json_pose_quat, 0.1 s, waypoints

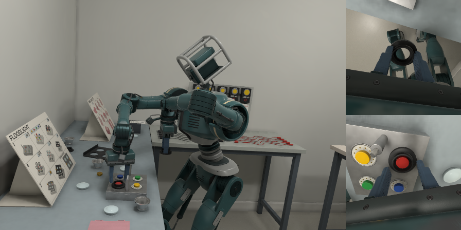R 493 64 68, -1 -9 -100, 99 -11 0, 51. L 268 49 169, -1 0 -100, -39 -92 0, 40. Base. Camera 919 1067 574, -54 -82 -20, -84 54 9
{"right": {"position": [0.493, 0.064, 0.068], "rotation": [0.030, 0.745, 0.665, -0.032], "gripper": 0.051}, "left": {"position": [0.268, 0.049, 0.169], "rotation": [0.002, 0.980, -0.197, -0.003], "gripper": 0.040}, "base": [0.000, 0.000, 0.000]}

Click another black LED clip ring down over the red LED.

{"right": {"position": [0.475, -0.018, 0.090], "rotation": [0.009, 0.767, 0.642, -0.015], "gripper": 0.055}, "left": {"position": [0.283, 0.045, 0.169], "rotation": [0.002, 0.980, -0.197, -0.006], "gripper": 0.031}}
